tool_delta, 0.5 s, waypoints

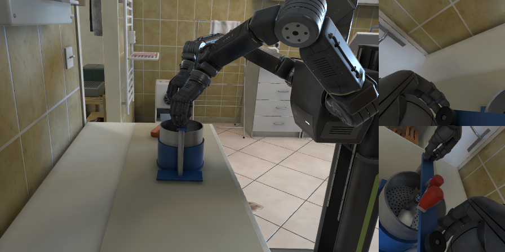R -14 276 1057, -1 100 1, -50 0 -87, 23, tips 13 21 104, 18 57 106, 3 56 105, -11 56 102, -24 57 92. L -11 276 859, 0 100 0, 74 0 67, 24, tips 13 -22 105, 18 -58 106, 3 -59 105, -11 -54 102, -23 -56 92. Base. Camera 1275, 1 32 95, 100 -4 0

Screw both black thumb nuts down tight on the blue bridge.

R501500500500500634482t502518495i499485496m500495498r500494500l501495500 L497500500500500634481t501486495i500509497m500505499r500502500l500502500 B500500500
